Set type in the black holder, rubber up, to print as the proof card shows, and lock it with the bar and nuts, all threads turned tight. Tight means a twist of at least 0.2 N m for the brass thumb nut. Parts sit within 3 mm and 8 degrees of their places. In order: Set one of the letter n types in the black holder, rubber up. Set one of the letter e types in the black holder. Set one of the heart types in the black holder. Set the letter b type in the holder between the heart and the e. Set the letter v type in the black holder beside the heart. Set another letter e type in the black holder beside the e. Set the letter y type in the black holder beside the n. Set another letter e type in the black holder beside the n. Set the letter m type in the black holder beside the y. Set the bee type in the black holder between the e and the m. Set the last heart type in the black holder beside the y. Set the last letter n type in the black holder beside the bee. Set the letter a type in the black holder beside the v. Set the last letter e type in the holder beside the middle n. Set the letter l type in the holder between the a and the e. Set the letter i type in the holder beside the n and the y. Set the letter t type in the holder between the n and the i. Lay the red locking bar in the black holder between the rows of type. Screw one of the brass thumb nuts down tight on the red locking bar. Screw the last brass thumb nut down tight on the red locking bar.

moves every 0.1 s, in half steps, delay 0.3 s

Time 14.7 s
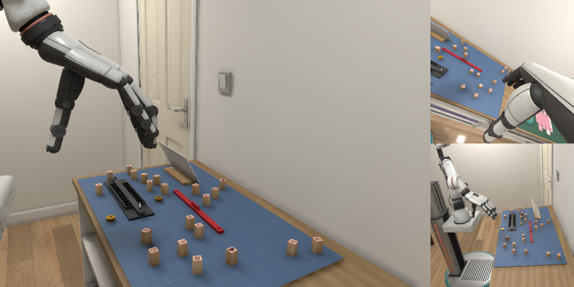C514 R447535397500600500591500542136t521485675i530648677m506649678r482650673l460647646e333455433

hold
Ri499500500m500498500
Ri497500500m500473498r500485502l500497502
Ri494500500m501437479r501441491l502469509
Ri493500499m502422446r502416458l509424494
Rm503443439r503428424l511413455
Rm502476455r501466433l506444432
Rm501495482r501493463l502483451
Rm500498491r501500491l501500480
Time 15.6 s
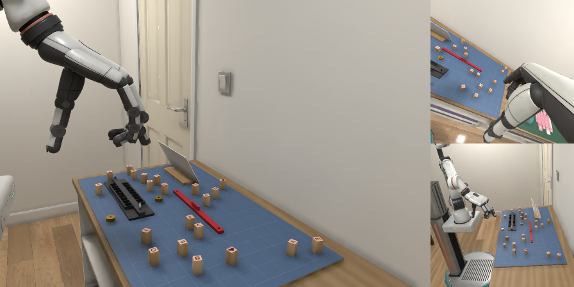C514 R446535397500600500591500542104t521484675i523646677m507574641r484575648l466590651e333455433

Ri499501500m500499493r501500497l501501493
R504500514t500506501i499496500m500500495
R509500533499500502500t500511501i500490500
R518498561497500505500t500513501i500488500
R527498592497500505500t500513500i500489500
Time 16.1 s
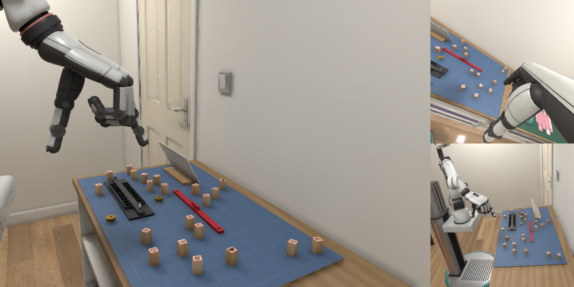C514 R447535398500600500591500542097t521484675i521644678m508561606r486557594l470554587e333455433

R532498612497500505500t500513500i500488500
R534498621497500505500t500513500i500488500
R537498623498498507500t500513500i500489500
R538500627498498507500t500512500i500488500
R537500625497500505500t500511500i500488500
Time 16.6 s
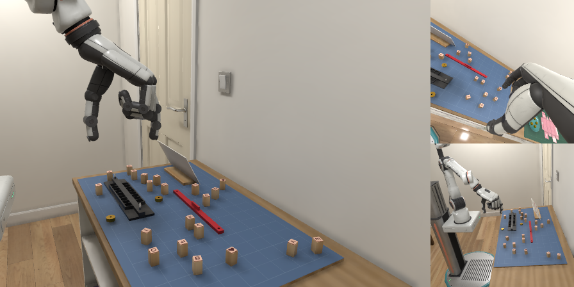C514 R453535420495600497591506541067t522505676i521624678m508562606r486557594l470555585e331455433

R535500623499500504500t500510500i500488500
R535500625500500506500t500510500i500488500
R537500623500500506500t500509500i500495500
R537500625499500504500t500510500i500494500
R537500623499500504500t500499500i500497500
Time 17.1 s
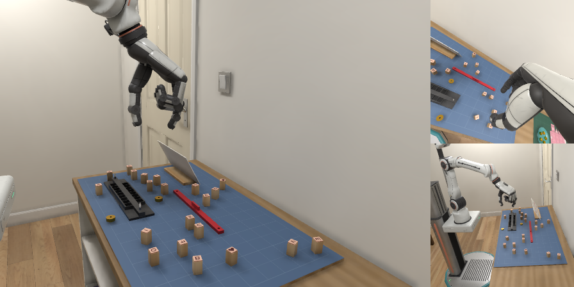C514 R463535453487599493590514542041t522522677i522606678m509562606r486557594l470555585e340455432

R535502625500500506500t500502500i500492499m500500498r500501498l500501498
R537504623500500506500t500501500i500498500m501500500r500501500l500500499
R536510621498498507500t500505500m500500501r500500501
R537514623498498507500t500505500i499501500m500500501l501500501
R534524619499500504500t500504499i500495499m500500499r500500499l501500500
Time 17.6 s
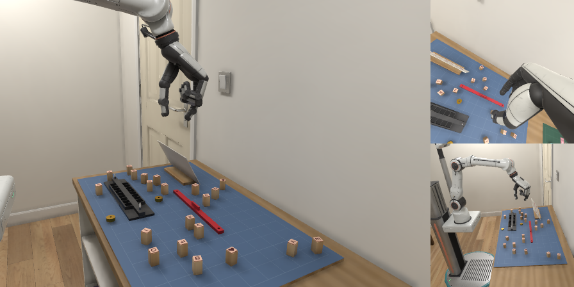C514 R473536488480597490589522541029t521529677i522598678m509562604r486557593l469556584e360459440

R533534615499500504500t500502500i499500500m499500500r500501500
R529552602499500504500m500500501r500501500
R525570586501500504500m500500501r500500501
R517572557501500504500
R509558527
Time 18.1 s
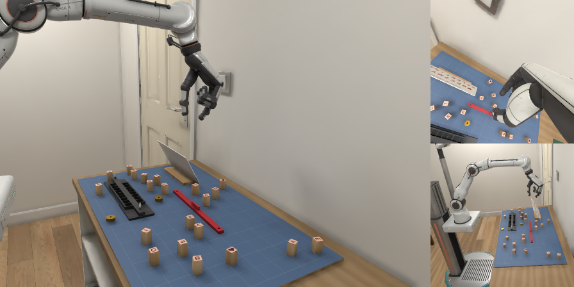C514 R483542520474596487586530541023t522535676i522597678m509562605r486557593l470555584e382473457

R503534503
R501512496
hold
R499498496
hold
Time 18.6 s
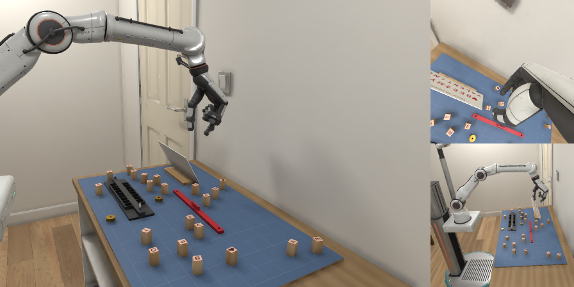C514 R486557532471595486586532540024t522535677i521598678m509562605r486557594l470555584e391484467

hold
hold
hold
R498496494
hold
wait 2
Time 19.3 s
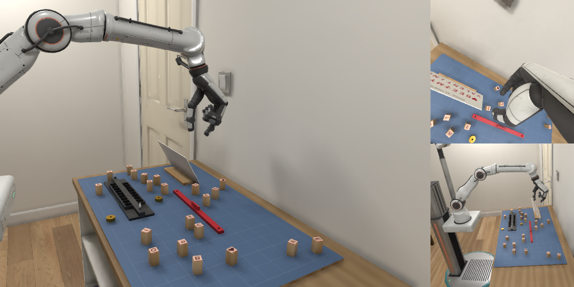C514 R486557531471595487586532541024t522535677i521598678m509562605r486557594l470555584e391484466

R498478499
R499454498
R499428498
R498418499
R498426499500500500500
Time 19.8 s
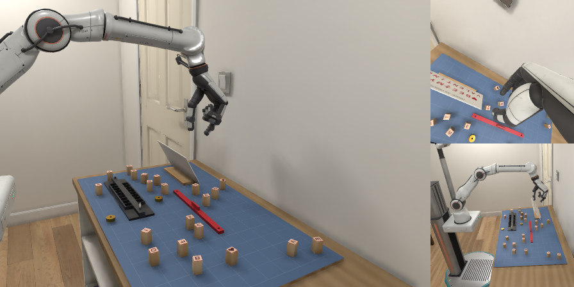C514 R486556531471595487586532541024t522535677i521598678m509562605r486557594l470555584e391484466

R499448498
R499474496
R499492496
hold
hold
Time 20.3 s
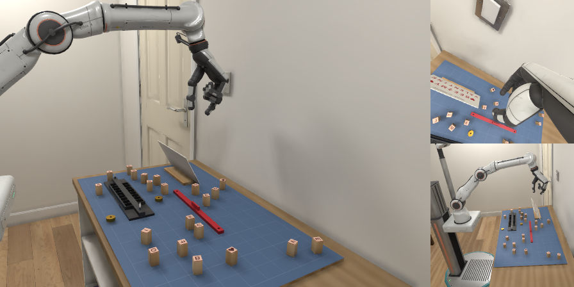C514 R486537531472595487586531541024t522535677i521598678m509562605r486557594l470555584e392485467

R497500497
R497510497e500512500
R498522499e502528501
R499536498e502538501
R499544498e500538500
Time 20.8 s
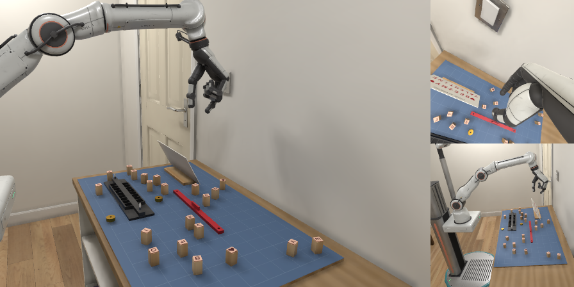C514 R486537531472595487586531541024t522535677i521598678m509562605r486557594l470555584e392486467

R497546497e499538498
R497542497e499540498
R498538499e500542500
R499538498e501542502
R499536498e502542501
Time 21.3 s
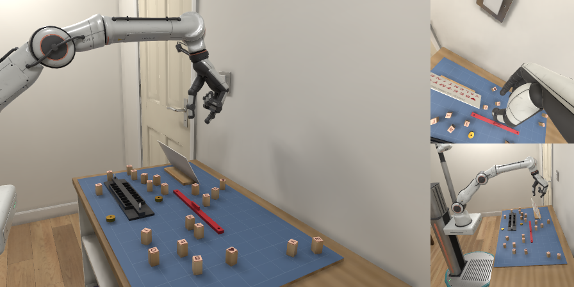C514 R486547531471595487586532541024t522535677i521598678m509562605r486557594l470555584e392494467

R499536496e502540499
R497536497e500540500
R498536499e500542500
R498536499e502542501
R499538498e502542501
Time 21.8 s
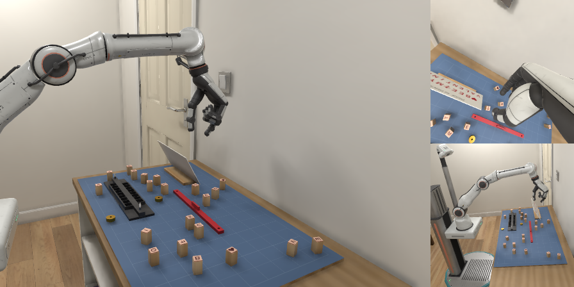C514 R486558531472595487586531541024t522535677i521598678m509562605r486557594l470555584e392505467

R499536498e502542501
R499536498e502540499
R497534497e500540500
R497526497e502544501
R499512498e505534503
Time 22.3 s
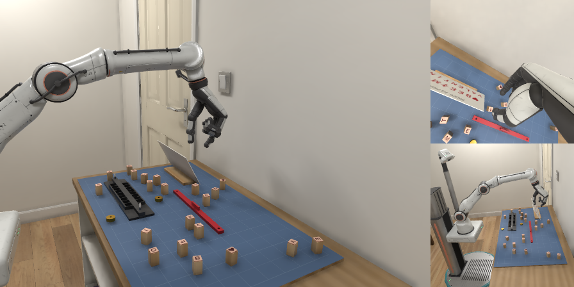C514 R486569531472595487586531541024t522535677i521598678m509562605r486557594l470555584e392516467

Re502514501
hold
hold
hold
R507498488503490495500
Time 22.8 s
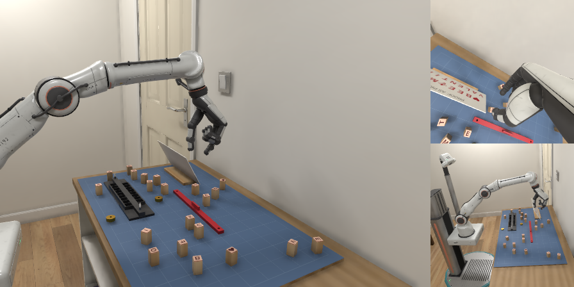C514 R486575531472595487586531541024t522535677i521598678m509562605r486557594l470555584e393524467

R518500475508478490500
R530504459512464484500
R539512446517452479500
R543528443521450478500
R543544443522452480500
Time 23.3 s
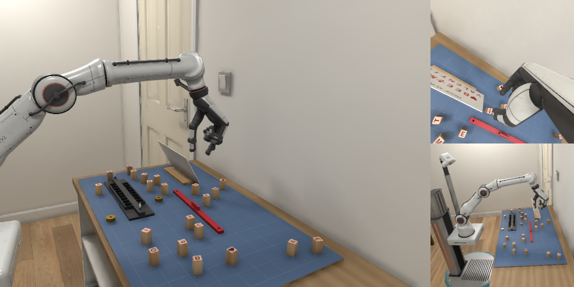C514 R488575529476596487583527548024t522535677i521598678m509562605r486557594l470555584e391521464

R535568453519462485500
R526580464514472490500
R513572480509484495500
R506550490506494498500
R499524496
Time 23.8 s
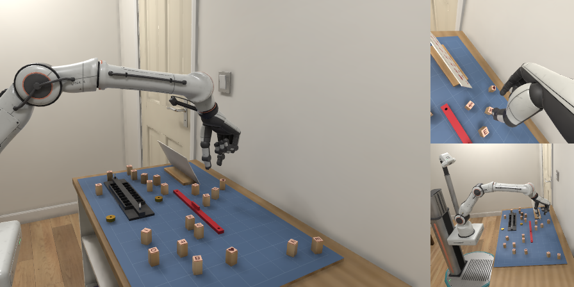C514 R500585516498600496557504582024t522535677i521598678m509562605r486557594l470555584e391516452

hold
hold
hold
hold
hold
